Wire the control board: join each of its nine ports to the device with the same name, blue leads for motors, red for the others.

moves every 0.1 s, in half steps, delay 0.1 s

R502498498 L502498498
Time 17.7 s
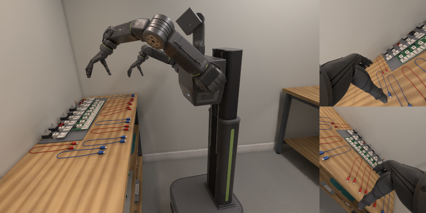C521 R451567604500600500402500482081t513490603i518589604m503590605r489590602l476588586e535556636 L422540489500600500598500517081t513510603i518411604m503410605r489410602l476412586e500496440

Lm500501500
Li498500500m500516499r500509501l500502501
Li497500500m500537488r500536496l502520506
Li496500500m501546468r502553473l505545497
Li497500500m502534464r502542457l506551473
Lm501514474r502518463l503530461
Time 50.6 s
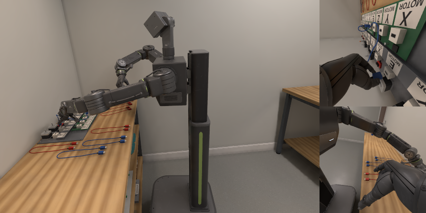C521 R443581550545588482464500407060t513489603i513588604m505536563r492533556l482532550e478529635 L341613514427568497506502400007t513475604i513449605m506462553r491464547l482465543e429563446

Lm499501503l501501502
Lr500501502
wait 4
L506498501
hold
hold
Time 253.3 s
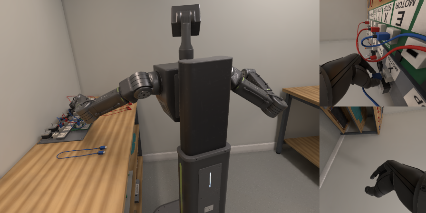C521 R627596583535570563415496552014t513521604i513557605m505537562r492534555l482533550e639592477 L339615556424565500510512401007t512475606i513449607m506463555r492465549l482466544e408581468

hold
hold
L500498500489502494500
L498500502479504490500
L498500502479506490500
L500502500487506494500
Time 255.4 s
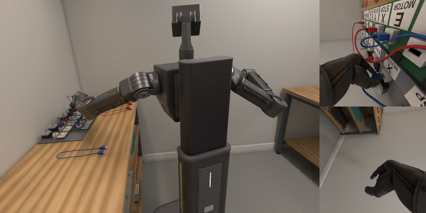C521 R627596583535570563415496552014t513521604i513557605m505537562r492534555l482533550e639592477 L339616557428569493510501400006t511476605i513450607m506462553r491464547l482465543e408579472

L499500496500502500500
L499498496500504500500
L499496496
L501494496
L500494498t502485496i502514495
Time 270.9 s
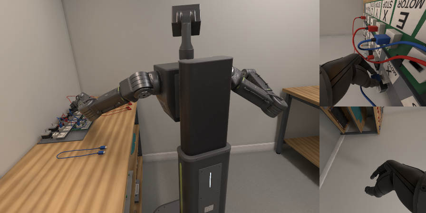C521 R627596584535570563415496552014t513521604i513557605m505537562r492534555l482533550e639592477 L339617558426567488521505402007t508478606i514453606m505463556r491465550l482466545e409581474

Li502516494m500500498r500499498
Lm500500498
hold
hold
hold
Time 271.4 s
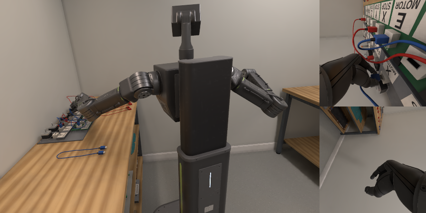C521 R627596583535570563415496552014t513521604i513557605m505537562r492534555l482533550e639592477 L340617557426567491517505402006t507475606i515451607m505463553r491464547l481465543e408581472

L499502494508510501500
L499500492514514500500
L499500492514506502500
L499500496510488502500
L498502498504474501500
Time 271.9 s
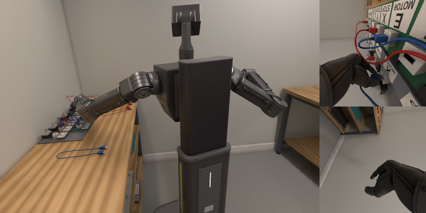C521 R627596583535570563415496552014t513521604i513557605m505537562r492534555l482533550e639592477 L340617557425566497514512402005t507475606i515451607m505463553r491464547l481465543e408582469

L498502502502470500500
L498502500500484500500
L498502498500500500500
L499502496500508500500
L499502496500508500500
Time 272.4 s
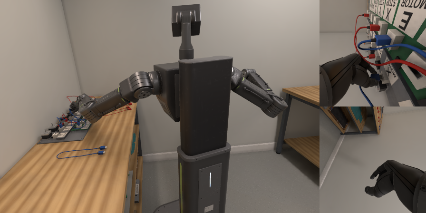C521 R627596583535570563415496552014t513521604i513557605m505537562r492534555l482533550e639592477 L340617557426566491523512403005t507475606i515451607m505463553r491464547l481465543e409583472

hold
hold
hold
L499504496506498499500t507477493i502522491
L499504494510496500500t509467487i505532484m500500501r500500501
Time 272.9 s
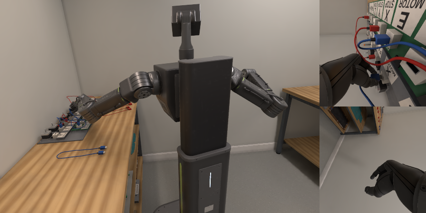C521 R627596583535570563415496552014t513521604i513557605m505537562r492534555l482533550e639592477 L340617557426566492521512403005t507475606i515451607m505463553r491464547l481465543e409583471

L499504494512494500500t511458479i507540475
L497504493510494502500i508540475r500500499
L497506495508494501500t512459479m500500499r500500499
L497506495508492501500
hold
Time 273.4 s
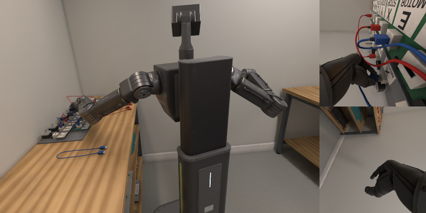C521 R627596583535570563415496552014t513521604i513557605m505537562r492534555l482533550e639592477 L339618557426567494524519405000t498470603i514453607m505463553r492464547l481465543e410585470

L499504496506494499500t520467485i506533479
Lt517487497i501503498r500499499l500500499
Lt507495500i499497503m500501500
Lt508491497i500502500
Lt508486492i501506495m500502500
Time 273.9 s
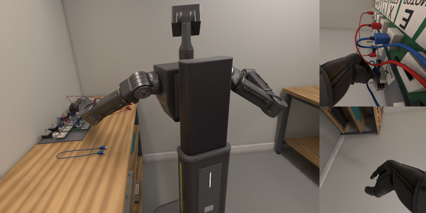C521 R627596583535570563415496552014t513521604i513557605m505537562r492534555l482533550e639592477 L339618556426567494527522406000t507450598i518477596m505460553r492463546l481465542e410586470

Lt509484489i503511490
L500500498r500501500
Lt507485491i502508493
Lt507487492
hold
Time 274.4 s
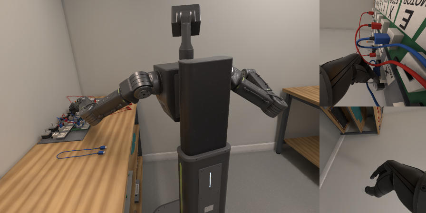C521 R627596583535570563415496552014t513521604i513557605m505537562r492534555l482533550e639592477 L339618556426567494527522406000t509448596i519480593m505460553r492464547l481465542e410586470

Lm500502500
hold
Lt506487492
L502494498
L504486499
L510478500
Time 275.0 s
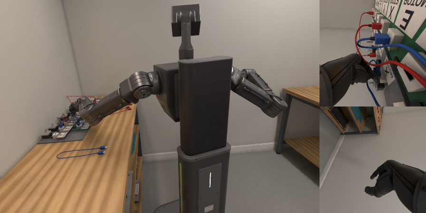C521 R627596583535570563415496552014t513521604i513557605m505537562r492534555l482533550e639592477 L339618556426567494527522406000t510448596i519480593m505460553r492464547l481465542e410586470

L518474501
L524472500
L526474500
L526474500
L526476500
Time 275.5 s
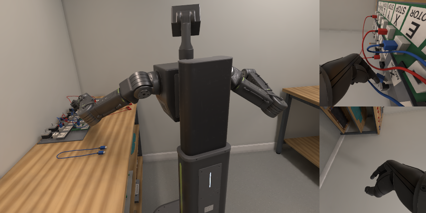C521 R627596583535570563415496552014t513521604i513557605m505537562r492534555l482533550e639592477 L344613556426567494527522406000t510448596i519480593m505460553r492464547l481465542e409585468

L526476500
L526476500
L520480499
L512486498t505491495i500502499m500501499r500499499
L506492499t503498500i499495505m500500499r500499498l500499499
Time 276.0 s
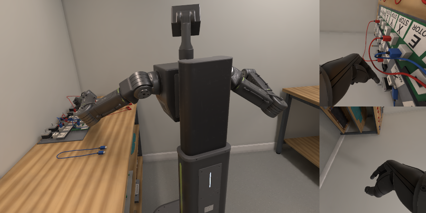C521 R627596583535570563415496552014t513521604i513557605m505537562r492534555l482533550e639592477 L348609557426567494527522406000t510448596i519480593m505460553r492464546l481465542e409584466

Lt503505504i499488508m500499498
Lt502512506i498484508m500500499r499499499
Lt502512504i499487506m500503500r500501502l501501502
Lt503512504i500486506m500504503r500502505l501502504
Lt503506502i500492503m500503505r500502506l501502505
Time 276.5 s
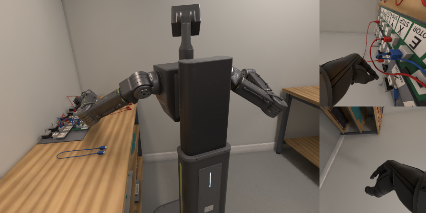C521 R627596583535570563415496552014t513521604i513557605m505537562r492534555l482533550e639592477 L348608557426567494527522406000t508458601i516466602m505461553r492464546l481465542e409584466

Li501495502
Li500495502m500501503r500500503l501501502
Lt503504501i500494502r500500502l501501502
L501498496m500500502
Li501495502r500501501
Lt503503501i501495502
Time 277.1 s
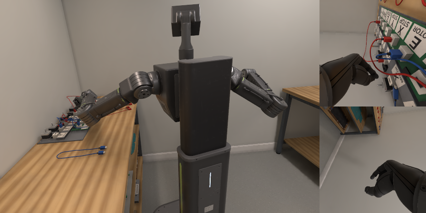C521 R627596583535570563415496552014t513521604i513557605m505537562r492534555l482533550e639592477 L348608557426567494527522406000t507460601i516465603m505463559r492465553l482467548e409584466

Lt503502501i501495502
Lm500500499r500500499l500499499
Li501497501
Lm500500498
hold
L500498498502498498500r500499499
L503486494505492493500t502507502i500493503m500501501r500499500
